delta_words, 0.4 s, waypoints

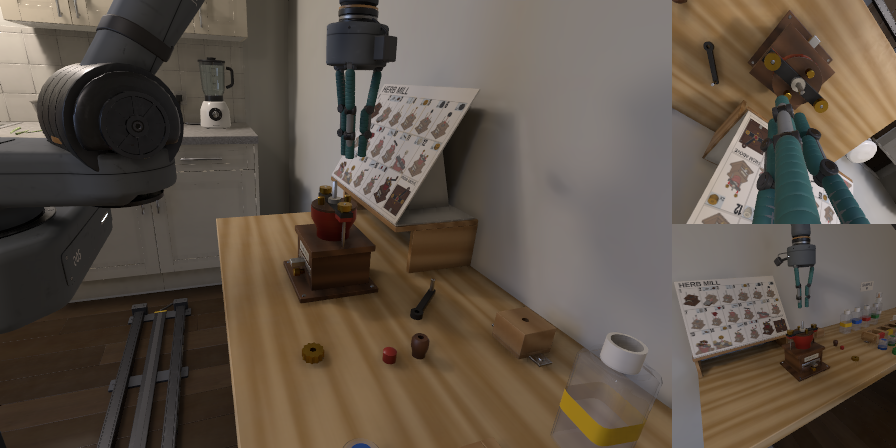R 34 115 680, 1 100 -1, -97 1 -24, 21. Base. Camera 381, 1 36 93, 100 -4 0

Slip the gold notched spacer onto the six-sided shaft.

R right 2 up 1 near 4 tipaway 0 B500402500
